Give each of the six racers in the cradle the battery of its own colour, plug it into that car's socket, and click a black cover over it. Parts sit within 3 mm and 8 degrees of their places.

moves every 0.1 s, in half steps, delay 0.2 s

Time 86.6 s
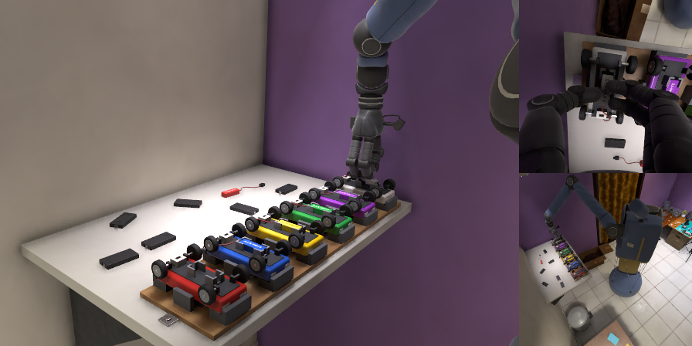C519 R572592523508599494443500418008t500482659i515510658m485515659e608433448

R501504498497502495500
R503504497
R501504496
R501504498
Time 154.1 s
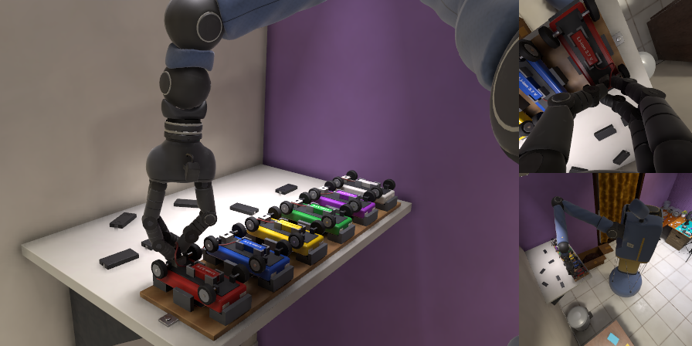C519 R470589418494599492406491467000t500493674i515516680m485500674e566461469

Rt500523488i500473487m500490495
Rt500527484i500469484m500486492
R504498495t500528483i500468484m500485492
R506498494
R506498494i500467483
R506498495
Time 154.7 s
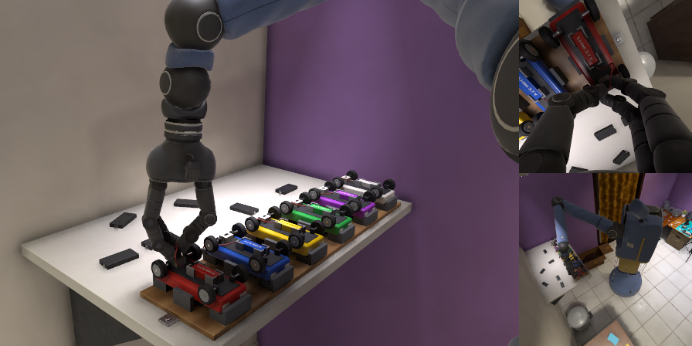C519 R470589418494599492406491467000t500493674i515516680m485500673e566461469

hold
hold
hold
R500498500
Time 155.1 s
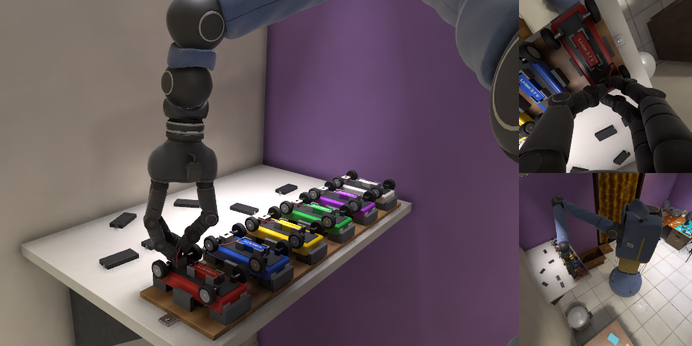C519 R471589418494599492406491467000t500493674i515516680m485500673e566460469

R496498501
R495500503
R495500503t500524487i500471486m500489495
R498498501t500522488i500472487m500490495
